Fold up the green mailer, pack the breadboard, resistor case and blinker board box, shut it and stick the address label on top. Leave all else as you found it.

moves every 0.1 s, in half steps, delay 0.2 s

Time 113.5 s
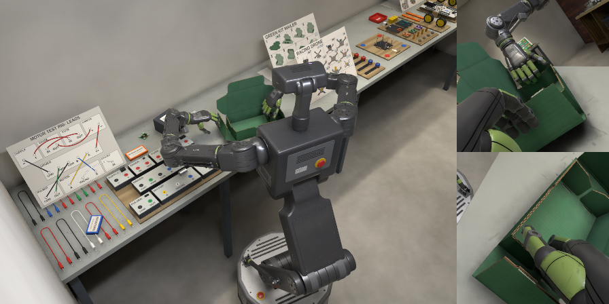C544 R553830659526595517414531459000t564595580i523580605m505584611r487578606l468569591e627774633 L469828625546587517419549469038t516477624i521425625m504423625r488422622l473421610e434788541

Ll500501500
Ri502502502 Lt500502500
L503500504
L518510509502500490500
L535520514507500481500e521544508
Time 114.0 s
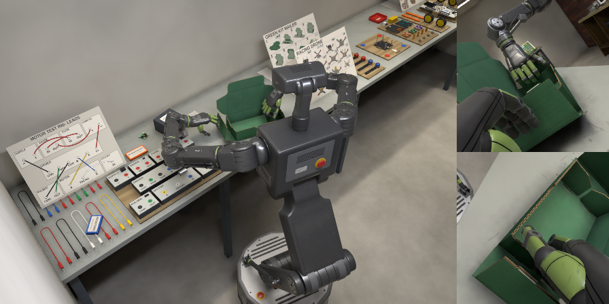C544 R554830659526595517414531459000t564595580i523581605m505584611r487578606l468569591e627774633 L469830625548586518420552470045t515483624i521423625m504423625r488422622l472420609e435790540

Rr497506503 L542522518508500477500e529556509
L541516517508500477500e531552510
L537508515507500481500e527544508
L531500515504500486500e523534507
L527492513502500492500
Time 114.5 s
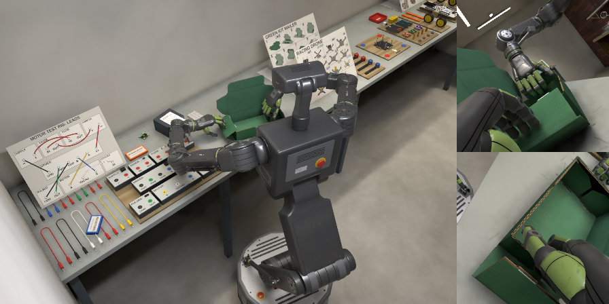C544 R553830659526595517414531459000t564595580i523580605m505584611r487579606l468569591e627774633 L478833628563574524430567474045t515484624i521423625m504424625r488422622l472420609e440801542

L527484513m500498501
L525478512497500505500
L522478510495500511500
Rr498504504 L524478511495500515500
L525480512494500517500
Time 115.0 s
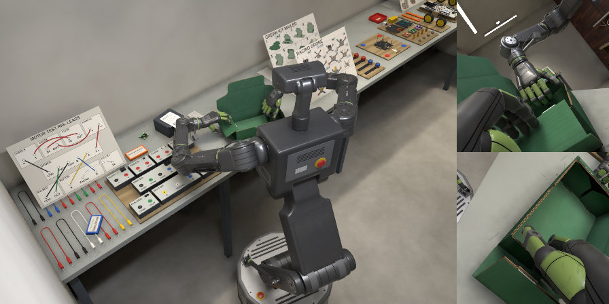C544 R553830659526595517414531459000t564595580i523580605m505584611r487579606l468569591e627774633 L485829631565572524432569475047t515484624i521423625m504422626r488422622l472420609e443804544

L527482513494500517500
L529488514492500516500t500498500
L529490514493500519500t500497500
Ri502503501r497505504 L530492512492500521500
L530498512491500524500t500495500
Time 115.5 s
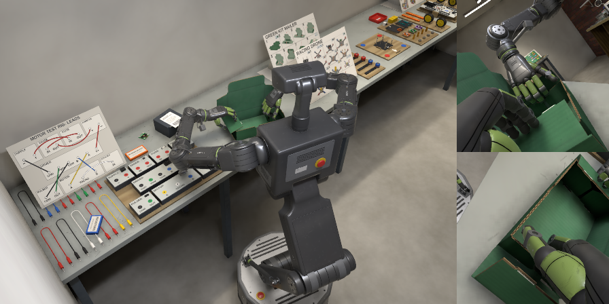C544 R553830659526595517414531459000t564595580i523580605m505584611r487578606l468569591e627774633 L491825633552583519422556471049t515486624i521423625m504422626r488422622l472420609e441799546

L530504512489500528500e500462529
L524506511487500532500t500496500i500501500m500501500r500503500l500502500
L518508509488500534500t501492499i500503499m500502499r500507500l500506500
Ri501502502 L514510507488502534500t501487499i500505499m500503499
L513512506486502533500t501481498i500507499m500504500
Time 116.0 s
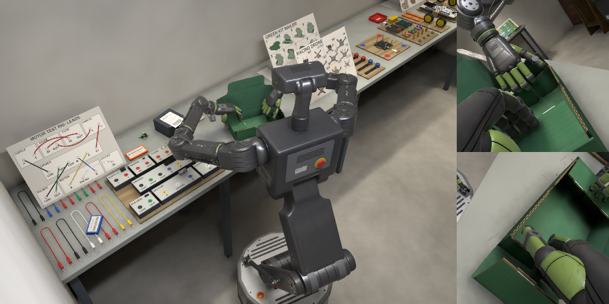C544 R553830659526595517414531459000t564595580i523581605m505584611r487578606l468569591e627774633 L496826635529595511411531466050t515489625i521424625m504423625r488423622l472421609e441790553

L511516505486500535500t501479497i500508499m500504500
L511514505486500535500t501486498i500504500m500502500
Rr498507504 L513516506486500533500t501492499i500499500m500499500
L511518505486502533500t500495499i500498500e528464540
L507520503486502533500t500498500i500496501m500498500e530468539
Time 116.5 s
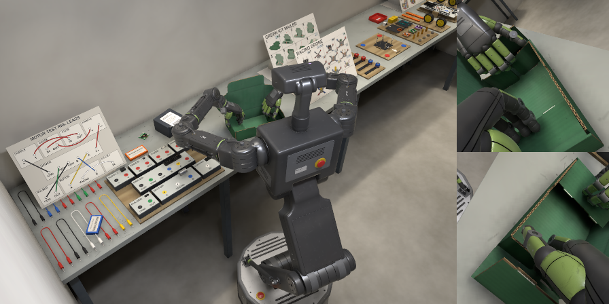C544 R553830659526595517414531459000t564595580i523580605m505584611r486577606l468569591e627774633 L496829635497600499407497464038t515481624i521430625m504427625r488429622l472426609e445780562

L504522502487500532500t500498500
L498522499491500524500t500498500r500499500
L494520499495500515500t500499500i501500500m500502500r500498500l500499500
Ri501502501 L492522498497500505500t501489499i500505499r500502500l500502500
L492522498499500497500t501491499i500504499m500501500
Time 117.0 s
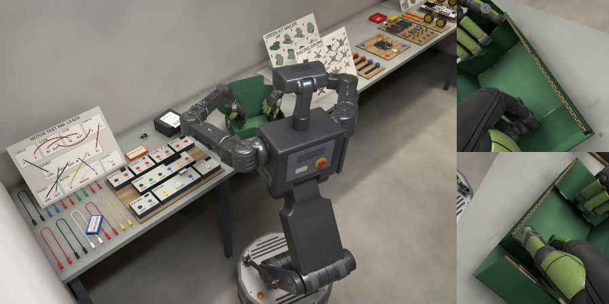C544 R554830659526595517414531459000t564595580i523580605m505584611r487578606l468569591e627774633 L496832635471595489411469466042t515483624i521426625m504425625r488428622l472426609e452773571

L492520498501500494500t500493499
L496518500503500493500t500494499i500503500m500502500r500503500l500503500
L497518501504500491500i500503500
Rr498507504 L496514503503500488500t500495500i500504500
L497510501502500492500t500494499i500504500m500502500r500502500l501502500
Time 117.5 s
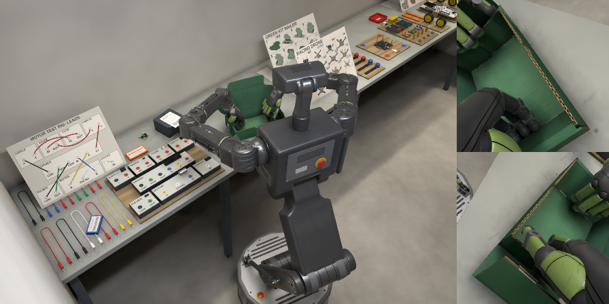C544 R554830659526595517414531459000t564595580i523580605m505584611r487578606l468569591e627774633 L495837635474596491410473466032t515475623i521431624m504427625r488431622l472429609e451776569

Lt500492499i500504500m500502500
Lt500491498i500505499m500503499r500502500l500503500
Lt500490498i500506499m500503500r500502500
Lt501489498i500507499m500503500r500502500l500502500
L499504502501500494500t501487497m500503500r500502500
L497504501503500488500t501485496i500508498m500503499r500503499l500502500
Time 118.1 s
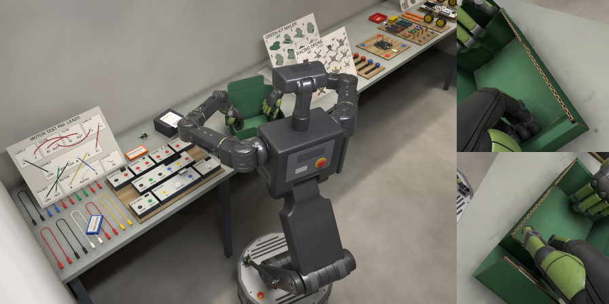C544 R554830659526595517414531459000t564595580i523580605m505584611r487578606l468569591e627774633 L495839635479597492409477465026t515473624i521434625m504431624r488434622l472433609e449778567

Ri501502500 L496506500504502486500t501484495i500509497m500504499r500503499l500502500
L494508499505502485500t501483495i499510497
L494506499506500483500t501483495i499511497r500503499
Ri501502501r499506504 L494506499506500483500t501482495i499512497m500504499
L493506501507500481500t502482495i500513497
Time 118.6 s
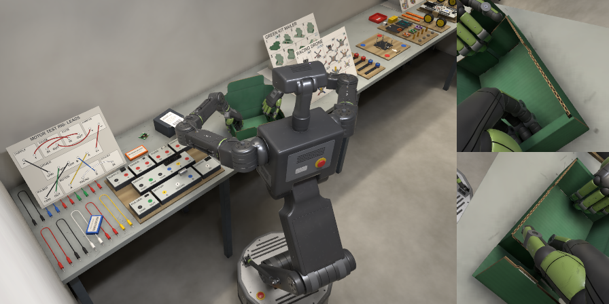C544 R554830659526595517414531459000t564595580i523581605m505584611r487578606l468569591e627774633 L494839634488599496407488465023t515471623i521434625m504433624r488435622l472435609e447781564

L491506500506498478500t502481494i500514496m500505498r500504499
L491504500507498477500t502480494i500515495m500506498l500501500
L492504498508500477500t502480494i499516495m500507498e489520477
L492504498508500477500t502479493i499517494r501506498
Ri500501502r498507504 L492506498506500478500
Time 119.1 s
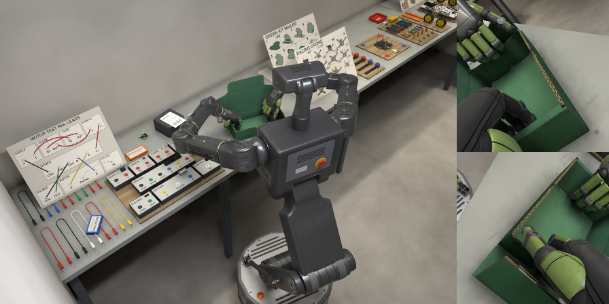C544 R554830659526595517414531459000t564595580i523581605m505584611r487578606l468569591e627774633 L494839634507600503407507465021t515469623i521434625m504433625r487434622l472436609e444787558

L493506501507500477500t502478492i499518494m500508497r501507498l500502500
L493504501508498477500
L494504499508498479500t503477491i499519493m501509496
L493506501507498481500
L493506501505498485500t503476491i499520493r501508497l501504499
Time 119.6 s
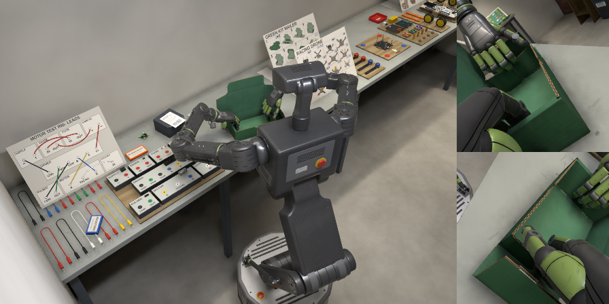C544 R554830659526595517414531459000t564595580i523580605m505584611r487578606l468569591e627774633 L493838634526596510410528467019t515468623i521434625m504434625r488434622l472435610e442793552

Ri501502501 Lt503475490i499521492m500509496l501505499
L497506501497498507500
L501506503489498524500t504474490i500522492m500510496
L501506503487498532500t504473489i500523491
Rr499507504 L501508503486498533500
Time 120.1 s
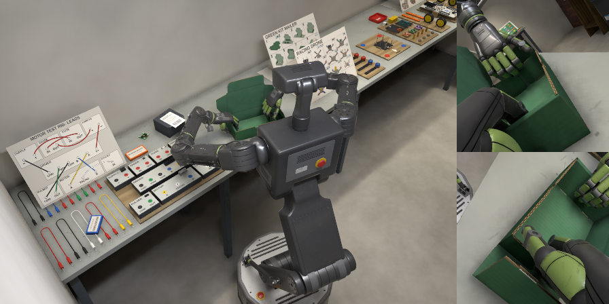C544 R554830659526595517414531459000t564595580i523580605m505584611r487578606l468569591e627774633 L493838634532594512412534468018t515467622i520434625m504434625r488434622l472434610e442796551

L501510503486500533500e507458532
L501512503486500533500t504470487i499520492r500505498l501500500
L497512501491498524500i499519493m500507498r500504499l500499500
hold
Lt504467485i500517494m500505499r500502500
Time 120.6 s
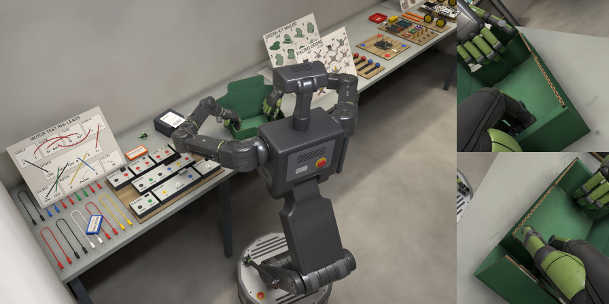C544 R554830659526595517414531459000t564595580i523580605m505584611r487578606l468569591e627774633 L494838634503600501406503466018t515470624i521437624m504436623r488437620l473439609e444785559

Ri501502500r499507505
hold
hold
hold
hold
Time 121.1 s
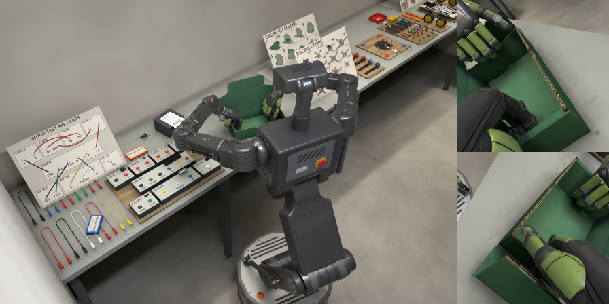C544 R554830659526595517414531459000t564595580i523581605m505584611r487578606l468569591e627774633 L494838634500600501406500465019t515470624i521437624m504436623r488437620l473438609e444784560

Ri501501501 L497512501493500514500
L501512503488500525500
Rr498509504 L503512504487500527500
L501512503489500524500
L497512501496500509500
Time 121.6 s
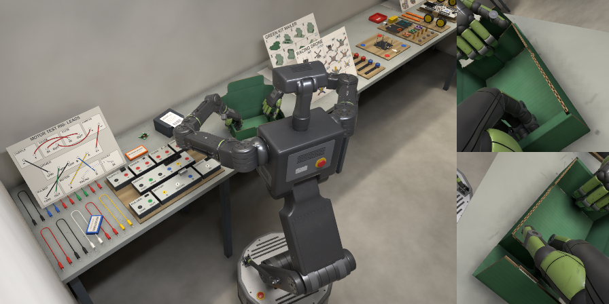C544 R554830659526595517414531459000t564595580i523581605m505584611r487577606l468569591e627774633 L494838634492600498407492465019t515471624i521438623m504436623r488438620l473438609e446782563

L494512499502500492500t503464484i499515496l500501500
L490512498505500485500
Ri500501502 L490510498506500483500
L490512498504500482500
L492512498505500480500i499518494r500503499l500499500
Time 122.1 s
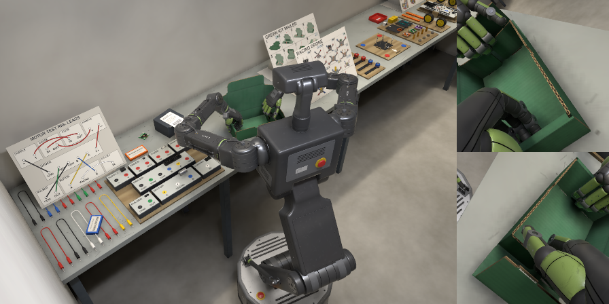C544 R554830659526595517414531459000t564595580i523581605m505584611r487579606l468569591e627774633 L494838634492600498407492465019t515471624i521438624m504436624r488438621l473438609e446782562

Rr499507504 L492512498507500481500
Rr499506504 L494510499507500481500t503468486i499519493m500507498
L494510499506500478500e494524480
L492510498506500478500e494522480
Ri501502501 L494510499508500479500t503470487i498521492m501509496r501506498l500502500
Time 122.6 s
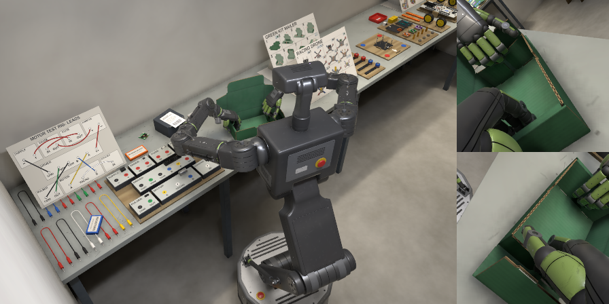C544 R554830659526595517414531459000t564595580i523580605m505584611r487579606l468569591e627774633 L494838634511599505407512465018t515468623i522436625m504435625r488436621l473437609e443788556

L494508499508498479500
Ri501502500r499506504 L494508499506498478500t503472488
L493508501505500480500
L495508502504498486500
Rr499506505
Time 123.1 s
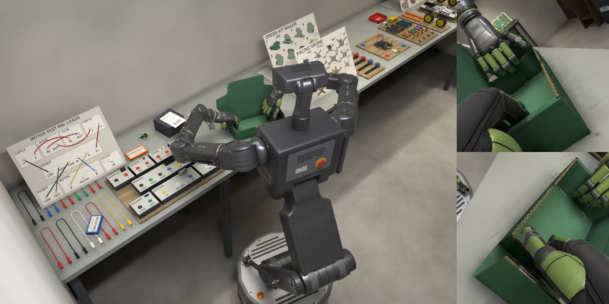C544 R554830659526595517414531459000t564595580i523580605m505584611r487579606l468569591e627774633 L493838634530595511411532467017t515467622i520435625m504434625r488434622l472435610e442794552

Ri500502501 L499508502496498509500
L501508503491498524500t504474489l501506499
Rr499507504 L503508504487498532500
L503510504486498533500
L503512504486498533500i500522491r500506498l501502499e507460532
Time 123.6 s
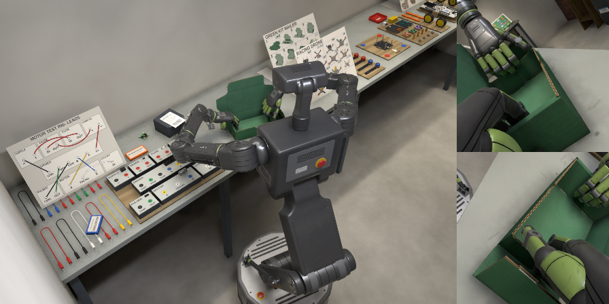C544 R554830659526595517414531459000t564595580i523581605m505584611r487577606l468569591e627774633 L493838634526596510410528467017t515466622i520434626m504434625r488434622l472435610e442793553

Rr499508504 L501514503487498532500e510462531
L497514501490500522500t504470487i500520493m500507498r500504499l500499500
Rr498508504 Li501518493r500502500
Rr497508504
Ri502502502
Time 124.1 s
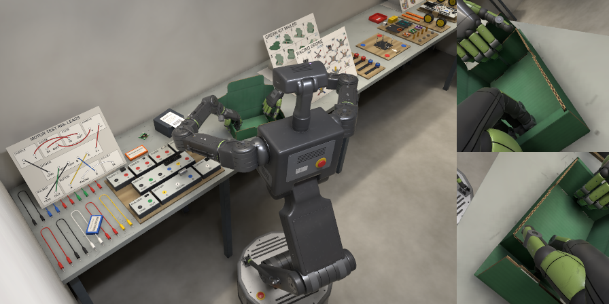C544 R554830659526595517414531459000t564595580i522580604m505584611r488577606l468569591e627774633 L494838634500600501406500465018t515470624i520437624m504437623r488438620l473439609e444783560

Rr497509504 L494514499497498505500
L497514501493498514500
Rr496509504 L503512504489500524500
Ri503503502 L504514502488500525500t503468486i498517495m500506499
L504514502490500522500
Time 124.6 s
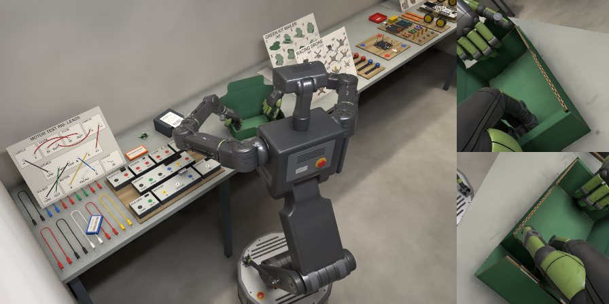C544 R554830659527595517414531459000t564595580i522579605m505584611r488578606l468569591e627774633 L494838634496600500407496465018t516470624i522438624m504436623r488437621l473438609e445782561

Rr496507504 L497512501496500509500t503465484i499515495m500505499
L494512499502500492500
Rr495506504 L490512498503500484500
L490510498504500482500
Ri503504502r495505503 L492512498507500481500
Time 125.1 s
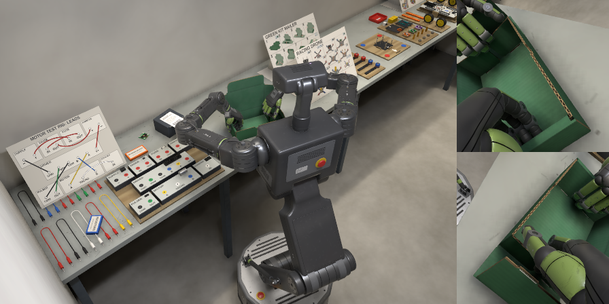C544 R554830659526595517414531459000t564595580i523579605m505584611r488580606l468569591e627774633 L495838635489599496407488464019t516472624i521439623m504437624r488439620l473438609e446780564

L492512498507500481500
Rr495504503 L492510498507502481500t502468486i498517494m500506497r500503499
L494510499505502480500
Rr495503503 L494510499506500478500
Ri503505503r495502503 L494510499508500479500t503471488i500520493m500508497r501505499l500501500e493522477
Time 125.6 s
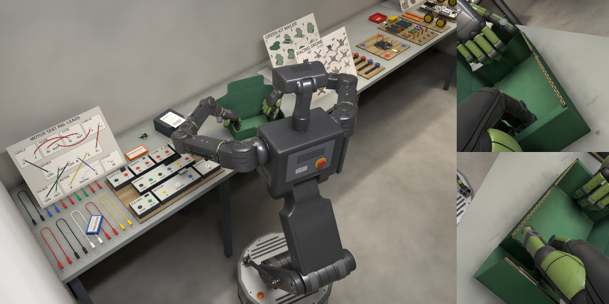C544 R554830659526595516415531458000t564595580i523579605m505584611r487580606l468569591e627774633 L494838634507600504407508465018t516468623i522436624m504435625r488436621l473438609e443787557

L496508500508500479500
Ri504505503r496502503 L497508501507498477500
L497508501506500478500t503475489r500506498l500503499
L499506502507500481500
L501506503504500486500
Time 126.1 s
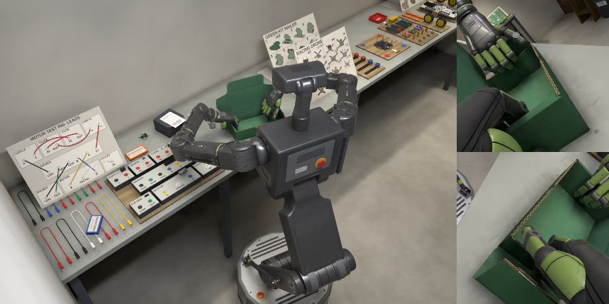C544 R553830659527595516415531458000t564595580i523580605m505584611r486578606l468569591e627774633 L492838634527596510410529466011t515464622i522439624m504438624r488437621l473437609e442793552

Lt502479491i498513494m501503499r500504499l500504499
Ri503505502 L507504503495500511500t502480491
L509504504491500524500
Rr497506504 L511504505487498532500m500502499
L513504506486498533500t502481492l501503500
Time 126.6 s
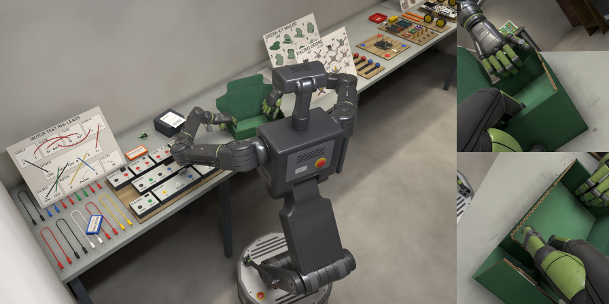C544 R553830659527595516414531459000t564595580i523580605m505584611r486577606l468569591e627774633 L492839633531594512412534467005t515461621i521442623m505441623r487440621l472437609e442795551

Rr497507504 L513506506486500533500t502477491i499517494m500506498e510460536
L513506506487500532500i499516494l501502500e512460535
L508506506492500521500t503475490r501503499l499500500
L505508504t503474488i500516493l499500500
Rr496507504 Li500515494
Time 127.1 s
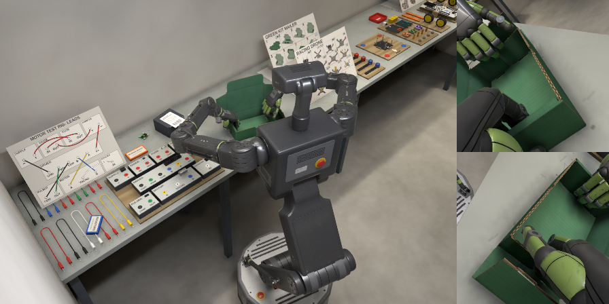C544 R553830659527595516414531459000t564595580i523581605m505584611r487577606l468569591e627774633 L492839634502600501407502465004t515462622i520444623m505443622r488442620l473441609e443784559

hold
Rr496508504
Ri503503502
L504508506497500501500
L505510504497500507500
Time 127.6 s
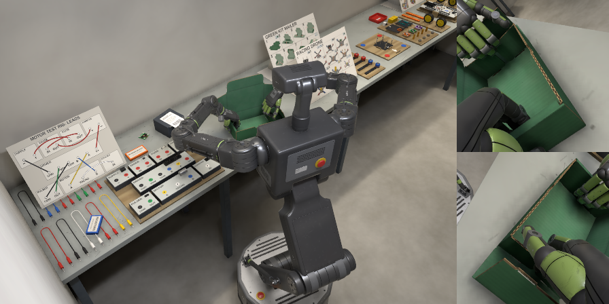C544 R553830659527595516414531459000t564595580i523581605m505584611r487578606l468569591e627774633 L493839634498600500406498465004t515462622i519444624m505443622r488443620l473441609e444783560

Ri502503502 L506510505495500511500t503481492i501511496m500503499r500501500
L504510506497500505500t501493498i501504499m500501500
L500510504503500495500t500501500i500499500m500499500r500499500l500499500
L499508502502500490500t500502500i499497500m500497500r500497500l500497500
L501502503502500490500t500499499i499499500m500499500r500499500l500499500
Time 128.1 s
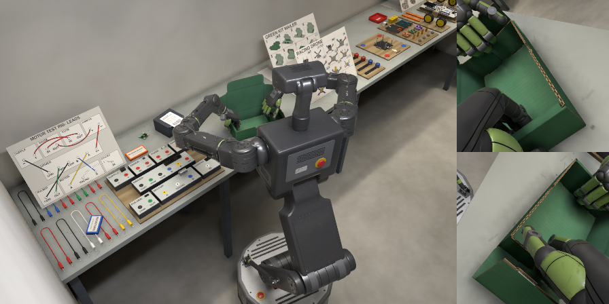C544 R553830659527595516414531459000t564595580i523580605m505584611r487579606l468569591e627774633 L493839634494600498407493464005t515464623i520444624m505443622r488443620l472441609e445782561

Rr497505503 L500482504t500501499i499498500m500497500r500497500l500498500
L500466504t500506500i500494501m500494501r500493500l500492500
Ri503504502 L501446503t500509501i501492501m500493502r500492501l500491500
L499434502t500510501i502491501m500492502r499491501l500491500
Rr496504504 L487436498i502493501m500494502l500495500e490466498
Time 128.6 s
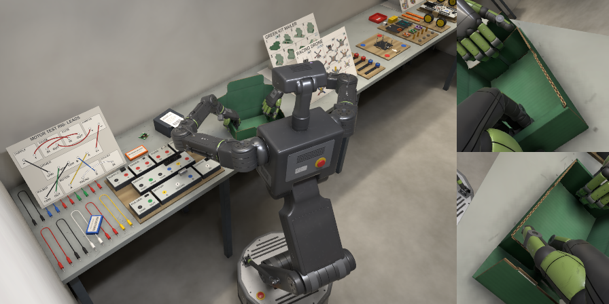C544 R553830659526595516414531458000t564595580i523580605m505584611r487580606l468569591e627774633 L493836634500600500407500464012t515467623i519441624m505439623r488439620l473437609e443782559

L478450494t500503501r499496501e488472492
Rr496503504 L477476493e488484488
L482502496i500499500m499499500
L489520499l500499501
L496528503
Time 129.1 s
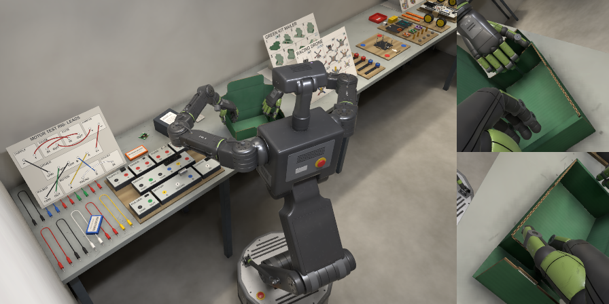C544 R554830659526595516414531458000t564595580i523580605m505584611r487579606l468569591e627774633 L489822632500600500407500464031t514477624i521431625m505431625r487430622l473428609e440775557

L501528503
R513532502 L499530502m500498501
R508524502r496506503 L497530501i500498501
R504516500 Li500497501m500496503
R503510499 Li500496501m500494503
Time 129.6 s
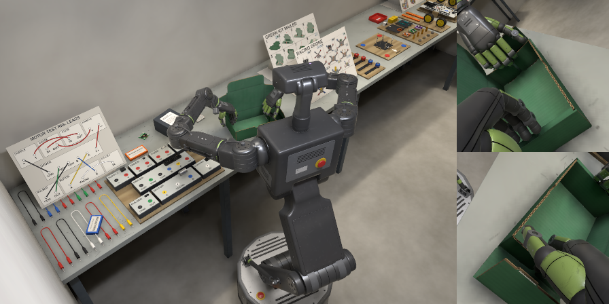C544 R554830659527595516414531459000t564595580i523580605m505584611r486577606l468569591e627774633 L488825632501600502407502464029t514477624i521432625m504433623r487429622l473427610e440777556

R503506499i503503502 Li500495502m500493504
R504508502r498503501 Li500494502
R504508502i502501501 L496528498496500505500m500492505
Rr499501500 L496528498i500493502m500491505
Rr499500500
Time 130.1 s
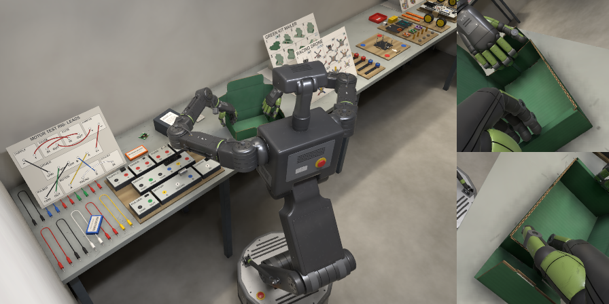C544 R554829659530594516415534459000t564595580i524582606m505584611r484581608l468569591e625773633 L488825632502600502406502465029t514477624i521432625m504433623r487429622l473427610e440778556

Ri501501500r500500499 Li500493501m500490505
Ri501501500r500499499 Li500493501m499490505
Ri501501500 Li499492501m499489505
Ri500501500r500499500 Li499497500m499488505
Ri500501500r501500500 Li500503499m499487506
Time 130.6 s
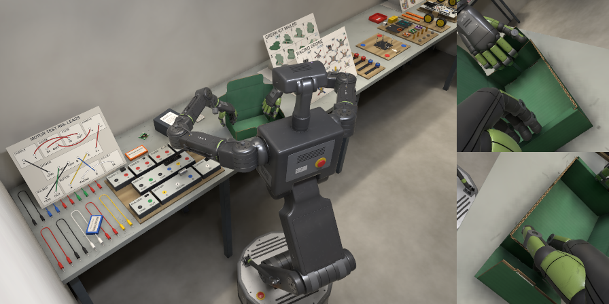C544 R554829659531594516416535459000t564595580i524581606m505584611r485580606l468569591e625773633 L488825633502600502406502465031t514477624i521428626m505433624r487429622l473427610e440778556

Rr501500500 Li500505499m498486506
Ri500501500 Lm498485506
R501502498r501500500 L495522497t501502500i500501500m498481506r500498500l500498500
R501496498i500501501 L493510497i500499500m498480506
R500484500i500501501 L493496497t500504500i500496500m498477506r500495500l500496500
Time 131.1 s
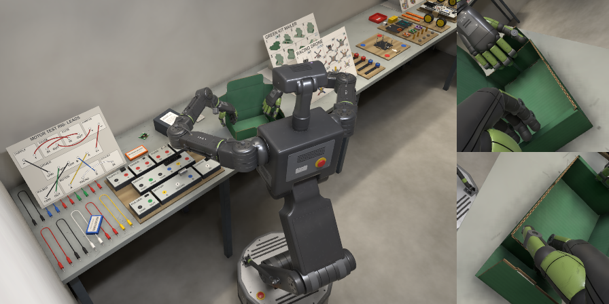C544 R554829659531594516416535459000t564595580i524580605m505584611r486579606l468569591e625773633 L488825633502600502406502465031t514477624i521429625m504433623r487429622l473427610e440778556

R500470500 L495482497m498478505
R502452496499500502500i499499500 L514474498503500504500t500505500i500496500m500493500r500496500l500496500
R503432493500502504500 L545476499513500506500m501508497
R504432491498504510500 L564488500521500508500t500499499m501489496r500493500l500493500e502488505
R505450494492504516500i500500499 L570494502523500508500t500503500i500497500m501504498r500497500l500497500
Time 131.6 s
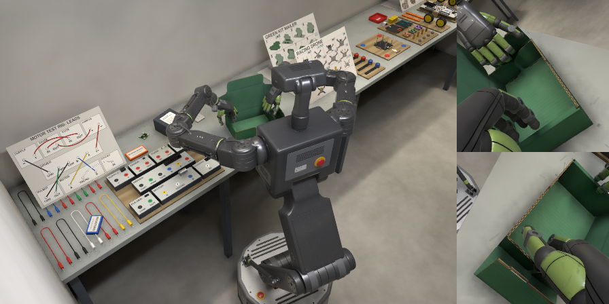C544 R554824659532594515416535459000t564595580i524581606m505584611r487579606l468569591e625771633 L488822633500600501406500465049t515481624i521425626m502410629r487424622l473423610e440776556

R505468498489506524500 L564500504519500507500t500505500i500495500m501505498r500496500l500497499
R504480502487508527500e532508489 L557512505515500505500
R503486499486508529500e529510490 L547526504512500503500t500508500i500493500m500501499r500494500l500494500
R504486497488508530500 L536540504508502502500
R504488497492506523500 L521550501506502501500
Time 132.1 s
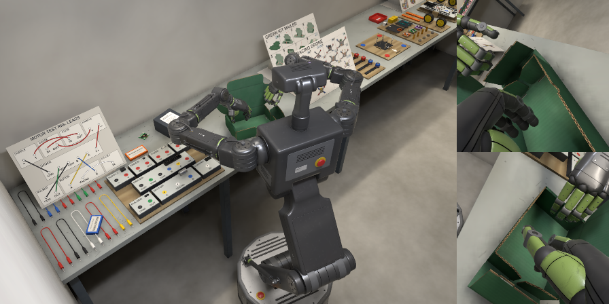C544 R555812658516599507409517461000t564595580i523581605m505584611r487579606l468569591e632769631 L504822635492598518407499464053t515486624i521420626m504418625r487419622l473417609e441774559

L510554498
R497496496499500502500 L500552496l499498499
L497544496
L499532497
L499526497l499498499e504508502
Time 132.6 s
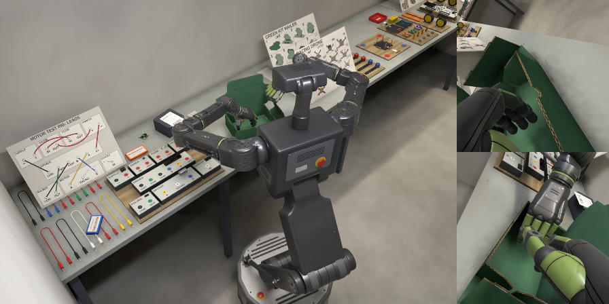C544 R555810658500600500407500464000t564595580i523581605m505584611r487579606l468569591e638771629 L510835636491597522406500465062t515492624i521415626m504415625r487414622l473412609e444781561

L499522497l499498499
L499520497
L497524496l500498499
Li501498500l499497499
hold
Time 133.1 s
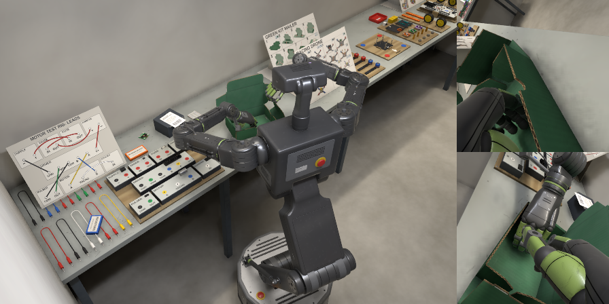C544 R555809657500600500407500464000t564595580i523581605m505584611r487579606l468569591e637771629 L510841636493597524406501465062t514492624i520416625m504415625r487414622l473414610e444784560

R499500502 Lt501499500i502497500
hold
Lt502498501i502496501
hold
R499496497
hold
Lt501498500i501495500
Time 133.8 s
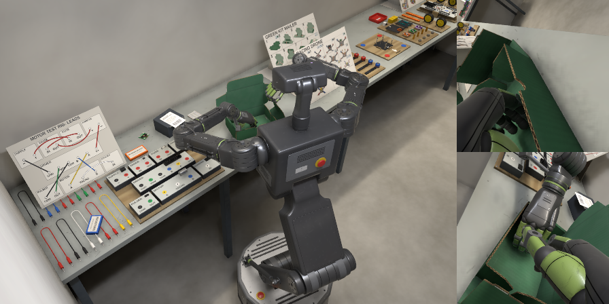C544 R555810657500600500407500464000t564595580i523581605m505584611r487579606l468569591e637771629 L510841636492597524406501465062t515492624i521416625m504415625r487414622l473415610e444784561

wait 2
Rt503498501i500500502
Rt512480513i499505512m500503504r500501502 Li501495500
Rt507449532i499516519m499509509r500507508l501505506
Rt480421542i499527514m499515511r501518514l502517514 Li501494501
Rt443413531i499516508m499515509r501521513l503530511
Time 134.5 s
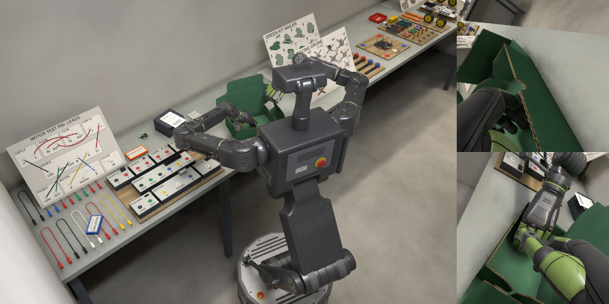C544 R555809657500600500407500464000t571586587i523584612m505586613r487580607l468569591e637771629 L510841636492597524406501465062t515492624i521416625m504415625r487414622l473415610e444784561

Rt449438515i499504503r501517507l502531503
Rt466467501i499499501m500506503l502518498
Rt490486497i499501500m500504502r500505500
Rt492495498m500503501r500504500 Li501493500
Ri500503499l501500500
